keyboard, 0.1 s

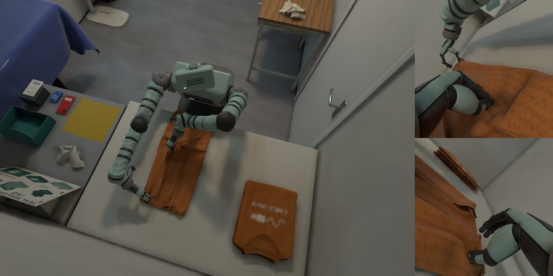R -305 1277 246, 31 92 -24, 72 -39 -57, 37, tips 13 15 104, 18 64 105, 3 64 105. L -197 1300 537, -6 100 -8, 56 10 82, 0, tips 11 -40 102, 18 -39 104, 3 -40 105. Base. Camera 1315, 1 91 42, 100 -1 0

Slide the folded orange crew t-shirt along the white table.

R> a3 r5 w2 i1 e1 j1 x1
